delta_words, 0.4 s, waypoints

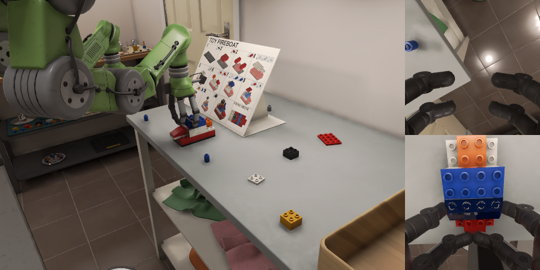R -87 397 924, 0 100 0, 49 0 -87, 57, tips 18 -34 146, 18 39 146, -18 7 140, -18 -7 140. L -351 393 1159, 0 100 0, -100 0 4, 37, tips 18 26 130, 18 -26 131, -18 -26 130, -18 26 131. Base. Camera 469, -3 44 90, 100 7 0

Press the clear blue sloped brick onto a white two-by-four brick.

R left 1 down 19 near 5 tipnear 1 tipleft 1 close 15t500524494i497464490m500498499r500502499 L right 0 tipaway 0 close 1i500501499m500500500r500500499 B500500500
